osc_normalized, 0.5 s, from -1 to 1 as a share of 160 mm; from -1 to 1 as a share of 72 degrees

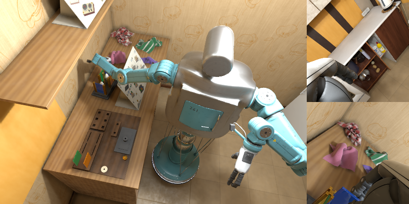R -225 -750 154, -5 0 -100, -100 5 5, 0, tips 15 38 125, 24 51 126, 7 53 125. L 376 171 473, 0 0 -100, -100 0 0, 96, tips 15 12 123, 21 -106 124, 4 -106 125. Base. Camera 722 -114 1271, -56 -14 -82, -33 94 7

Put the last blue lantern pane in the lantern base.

[-0.002, 0.005, -0.163, 0.001, 0.000, 0.009, 1.00, 0.000, 0.000, 0.000, 0.000, 0.000, 0.000, 0.000, 0.000, 0.000, 0.000, 0.000, 0.000, 0.000, 0.000, 0.000, -1.00, 0.000, 0.000, 0.000, 0.000, 0.000, 0.000, 0.000, 0.000, 0.000, 0.000, 0.000, 0.000]
